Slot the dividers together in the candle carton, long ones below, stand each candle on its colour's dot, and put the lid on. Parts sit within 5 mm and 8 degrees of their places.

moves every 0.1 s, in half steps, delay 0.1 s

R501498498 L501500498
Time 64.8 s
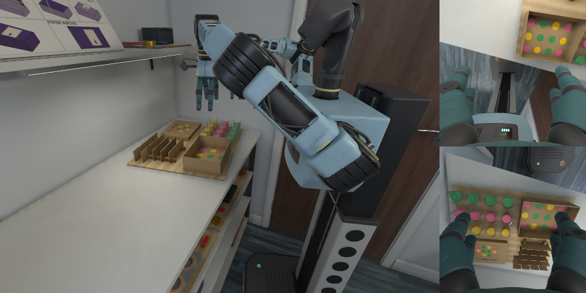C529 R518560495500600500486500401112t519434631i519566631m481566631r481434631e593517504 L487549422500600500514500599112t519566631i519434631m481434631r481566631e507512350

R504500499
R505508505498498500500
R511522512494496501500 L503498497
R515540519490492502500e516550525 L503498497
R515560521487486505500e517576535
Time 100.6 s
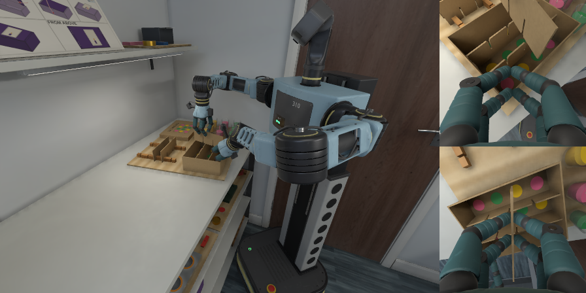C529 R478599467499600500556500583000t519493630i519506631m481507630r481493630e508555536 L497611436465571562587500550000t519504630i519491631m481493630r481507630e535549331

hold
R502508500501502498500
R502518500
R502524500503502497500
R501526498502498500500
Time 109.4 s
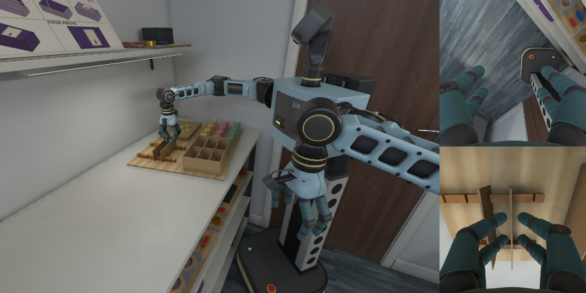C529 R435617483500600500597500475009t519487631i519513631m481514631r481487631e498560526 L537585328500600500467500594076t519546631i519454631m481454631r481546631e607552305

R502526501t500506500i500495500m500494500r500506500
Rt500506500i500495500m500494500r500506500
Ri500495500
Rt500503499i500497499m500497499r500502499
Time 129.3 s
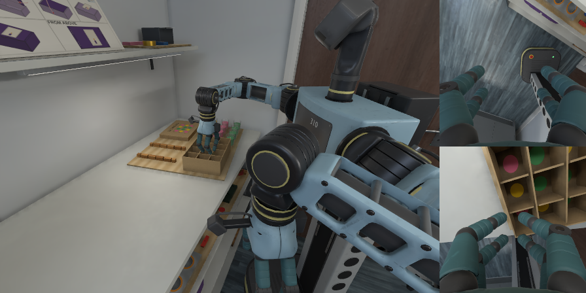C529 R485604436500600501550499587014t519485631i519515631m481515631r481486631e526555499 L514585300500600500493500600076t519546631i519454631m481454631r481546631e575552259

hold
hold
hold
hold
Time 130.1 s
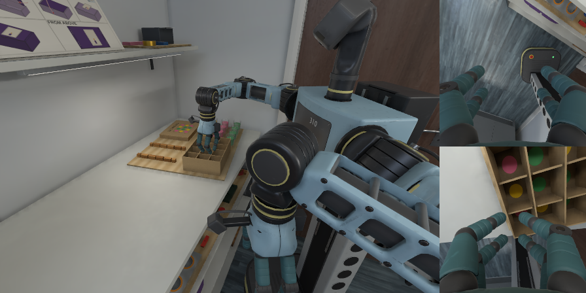C529 R486604437500600501549499587024t519479631i519520631m481520631r481480631e527555500 L514585300500600500493500600076t519546631i519454631m481454631r481546631e575552259

R536508580500492500500
R549510605500488500500
R555512622500486500500
R560512634500484500500
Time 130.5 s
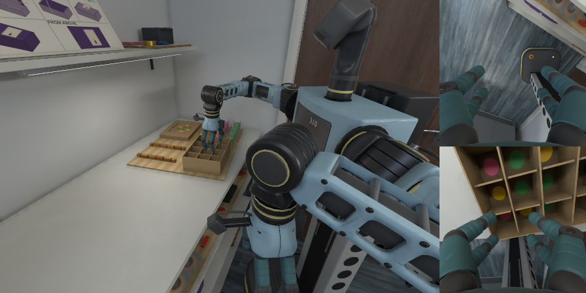C529 R492605451500600501544499590044t519470631i519530631m481530631r481470631e541555508 L514585300500600500493500600076t519546631i519454631m481454631r481546631e575552259

R560512635500484500500
R563512637500484500500
R562514635500486500500
R562514635500486500500e632492502
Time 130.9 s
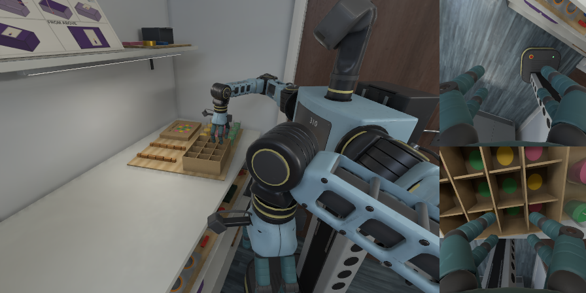C529 R500607472499600500537501593044t519470631i519530631m481530631r481470631e564554514 L514585300500600500493500600076t519546631i519454631m481454631r481546631e575552259

R562514635502486500500
R558512628502486500500
R553510615502486500500
R543508590
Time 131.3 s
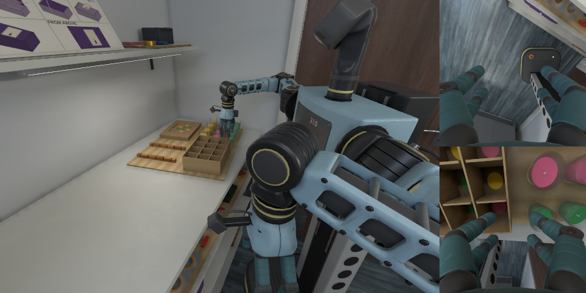C529 R509609492499600499530501596044t519470631i519530631m481530631r481470631e583552513 L514585300500600500493500600076t519546631i519454631m481454631r481546631e575552259

R533506566501492498500
R520502538
hold
hold
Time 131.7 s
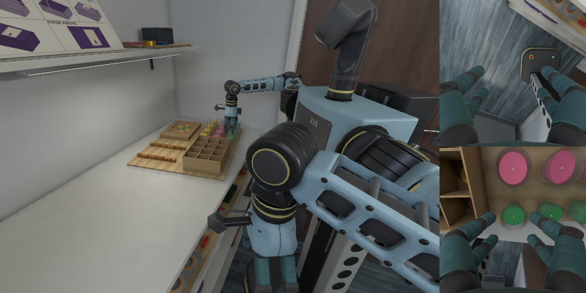C529 R513610500500600500526500597044t519470631i519530631m481530631r481470631e588552512 L514585300500600500493500600076t519546631i519454631m481454631r481546631e575552259

hold
hold
R502512500
R501524498
R500534498
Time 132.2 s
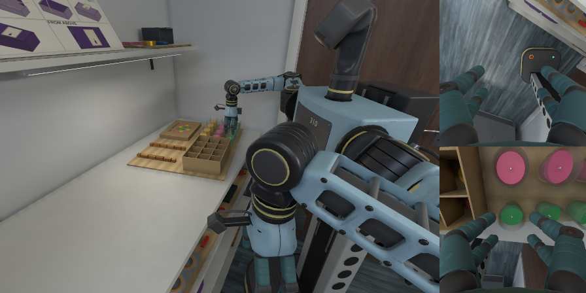C529 R513612501500600500526500597044t519470631i519530631m481530631r481470631e588551512 L514585300500600500493500600076t519546631i519454631m481454631r481546631e575552259

R500536498
R500526498
hold
hold
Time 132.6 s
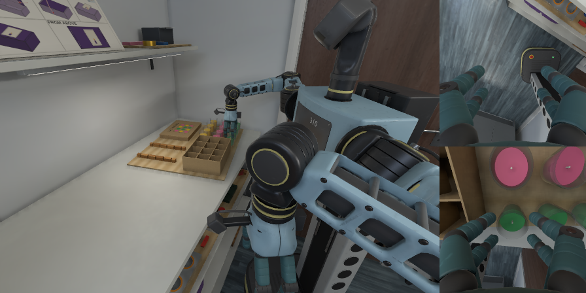C529 R512616500500600500526500597044t519470631i519530631m481530631r481470631e587551512 L514585300500600500493500600076t519546631i519454631m481454631r481546631e575552259

Rt500505500i500494500m500495500r500505500
R504500499
Rt500505500m500495500
Rt500505500i500494500m500495500r500505500
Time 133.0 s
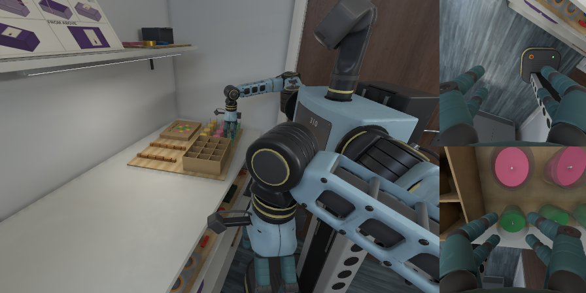C529 R512616500500600500526500597035t519474631i519525631m481526631r481474631e587551512 L514585300500600500493500600076t519546631i519454631m481454631r481546631e575552259

Rt500505500i500494500m500495500r500505500
Rt500503500i500499500m500495500
Ri500497499m500498500r500501500
Rt500506498i500489497m500491498r500508498
hold
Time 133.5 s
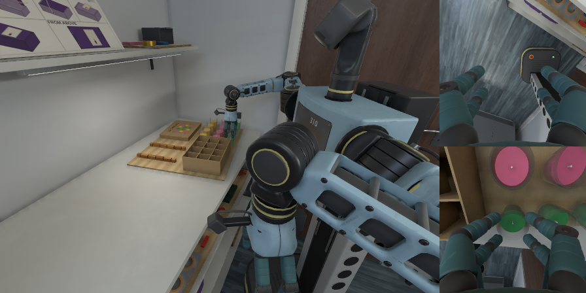C529 R512616500500600500526500597030t519477631i519523631m481523631r481477631e587551512 L514585300500600500493500600076t519546631i519454631m481454631r481546631e575552259

Rt500507498m500491497r500508498
Ri500491497m500492497r500507498
Rt500505499i500492498m500492498r500507498
Rt500506499i500490497m500492498r500509498
Rt500507498i500489496m500490497r500510497
Ri500488496m500489497r500511497
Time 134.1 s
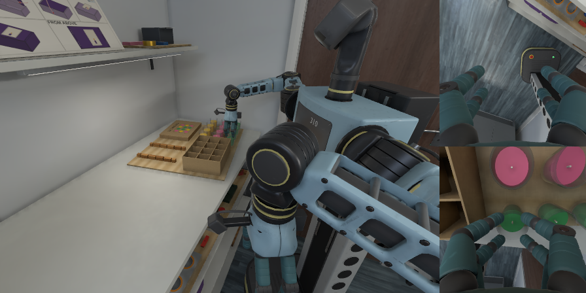C529 R513616500500600500526500597021t519481630i519519630m481519630r481481630e587551512 L514585300500600500493500600076t519546631i519454631m481454631r481546631e575552259

R500500500t500508497i500486495m500488496r500512496
R500490500t499509497i500485494m500486495r500514495
R500472500i500484494m500485495r500515495
R500444500t499510496i500482493m500484494r500516494e508510500
R502418500t499510497i500483494
R500400494
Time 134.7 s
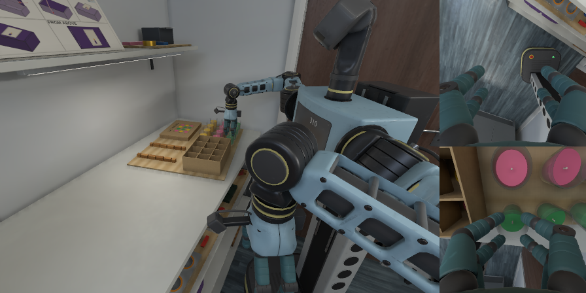C529 R512611500500600500526500597021t519482630i519519630m481519630r481481630e588552512 L514585300500600500493500600076t519546631i519454631m481454631r481546631e575552259

R498396482t499511496i500481492m500482493r500518493
R484416450t499513495i500478490m500479491r500521491
R469444415t499514494i500476489m500478490r500522490
R457472385t499515494m500477490r500523490
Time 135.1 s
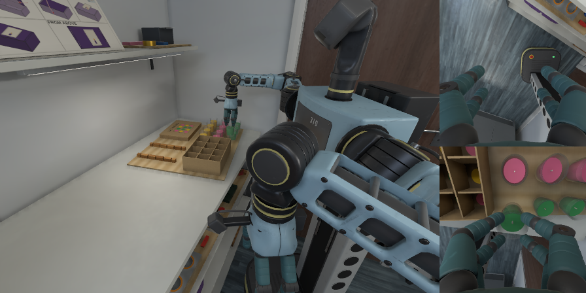C529 R511597497500600500526500596020t519482630i519519631m481518630r481481630e583552513 L514585300500600500493500600076t519546631i519454631m481454631r481546631e575552259

R451490370
R453498369499500502500
R458500381499500502500
R468500403
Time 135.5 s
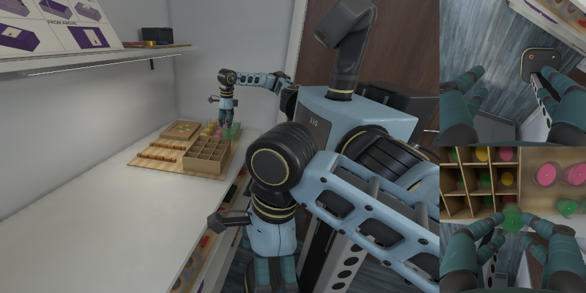C529 R504595478500600501526499597020t519482630i519519631m481518630r481481630e567552514 L514585300500600500493500600076t519546631i519454631m481454631r481546631e575552259

R476500430
R486500458
hold
hold
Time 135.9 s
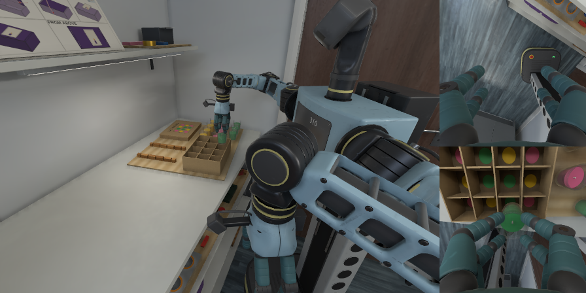C529 R500595466500600500526500597020t519482630i519519631m481518630r481481630e559553514 L514585300500600500493500600076t519546631i519454631m481454631r481546631e575552259

hold
hold
R502514500
R502530500
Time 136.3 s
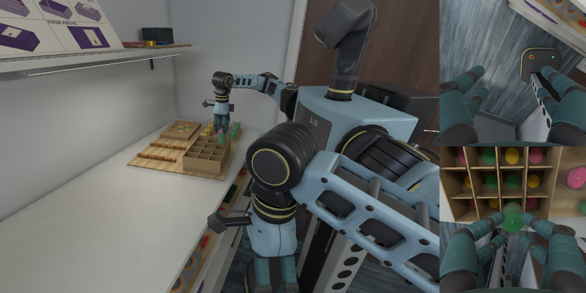C529 R500595466500600500526500597020t519482630i519519631m481518630r481481630e558553514 L514585300500600500493500600076t519546631i519454631m481454631r481546631e575552259

R502554500
R502568500
R502576501
R502574500
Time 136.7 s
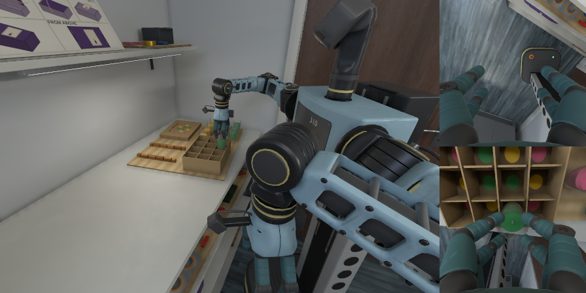C529 R499605466500600500526500597020t519482630i519519631m481518630r481481630e559554514 L514585300500600500493500600076t519546631i519454631m481454631r481546631e575552259

R502562500
R502548500
R504530499t499510497i500482493m500483494r500517494
Rt499501499i500495498m500495498r500505498
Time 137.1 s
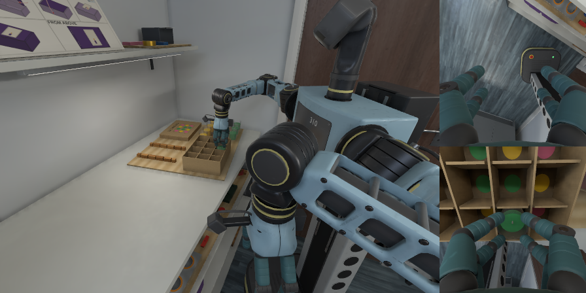C529 R499614466500600500526500597020t519482630i519519631m481519630r481481630e559554514 L514585300500600500493500600076t519546631i519454631m481454631r481546631e575552259

Rt499495501i500504501m500504501r500497501
Rt499494501i500505501m500505501r500495501
Ri500506501m500506501r500495501
Ri500504500
